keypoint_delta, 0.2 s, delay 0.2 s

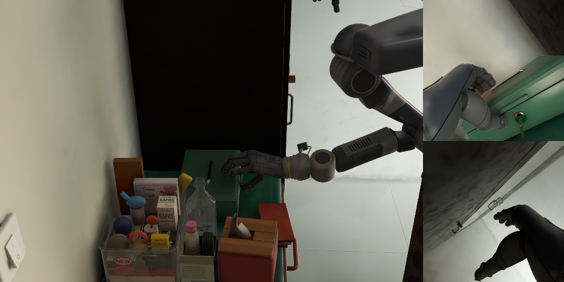R 327 555 1681, 0 100 0, -35 0 94, 96, tips 15 -12 123, 21 106 124, 4 106 125, -13 107 122, -28 104 102. L 34 902 1275, -74 67 7, 67 74 -6, 65, tips 15 -8 125, 21 -88 126, 4 -88 125, -13 -89 122, -27 -87 110. Camera 984, -2 52 85, 100 4 0

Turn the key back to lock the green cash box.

R500500501 L518497500503503499497496500t500502500i500500500m500500500r500500500l499496499
